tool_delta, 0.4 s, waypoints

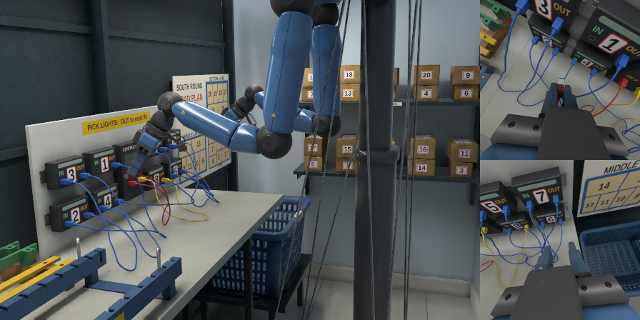R -96 247 1846, -67 71 23, 33 0 94, 34. L -319 279 1345, -53 85 1, 2 0 100, 15. Base. Camera 495, 0 19 98, 100 3 0

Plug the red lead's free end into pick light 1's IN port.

R500500500 L551526524480500529485 B500500500
